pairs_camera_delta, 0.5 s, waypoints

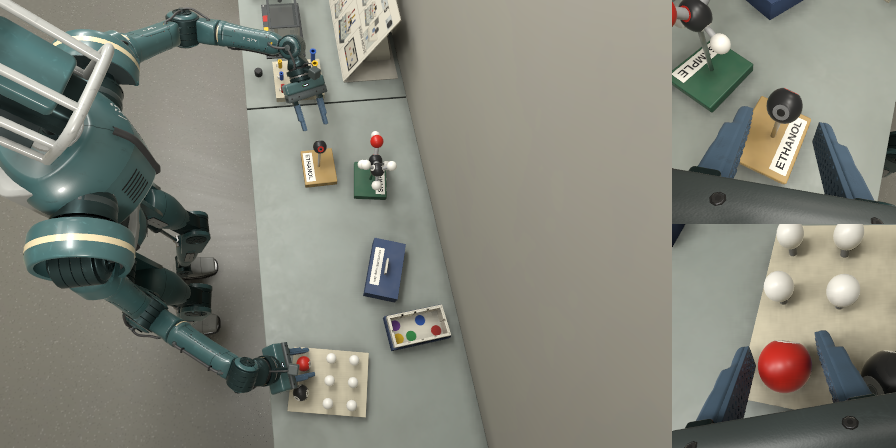R -76 357 1196, 63 10 77, 27 90 -34, 51. L -61 -283 1307, 27 90 35, -92 35 -20, 52. Base. Camera 1292, 6 -37 -93

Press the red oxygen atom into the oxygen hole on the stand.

R: position x=+0 y=+0 z=+0 | L: position x=+14 y=+62 z=+30 | base forward=+0 left=+0 turn_left=+0.0
